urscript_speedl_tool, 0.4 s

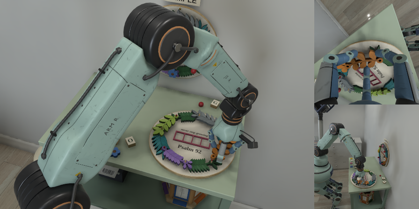R 240 753 616, 0 100 0, -99 0 -15, 48, tips 0 -32 146, 28 15 146, -28 16 146. Base. Camera 812, 3 67 74, 100 -4 0

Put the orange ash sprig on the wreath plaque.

speedl(in_tool([0.001, -0.001, 0.014, 0.02, -0.01, 0.04]), a=5)
rq_move(195)
set_thumb([0.000, 0.000, 0.000])
set_index([0.000, 0.000, 0.000])
set_middle([0.000, 0.000, 0.000])
set_base([0.000, 0.000, 0.000])
